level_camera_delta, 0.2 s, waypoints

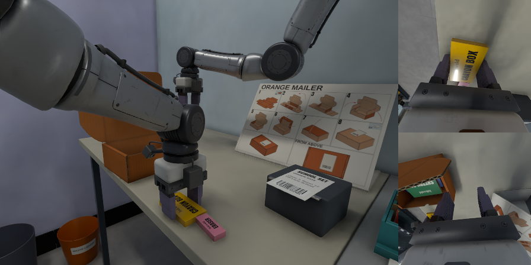R -37 80 787, -1 100 0, 71 0 71, 50. L -34 244 380, 1 100 0, 76 -1 65, 54. Base. Camera 260, 0 23 97, 100 -1 0

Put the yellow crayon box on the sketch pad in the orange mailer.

R500500500 L495465506500500500497 B500500500
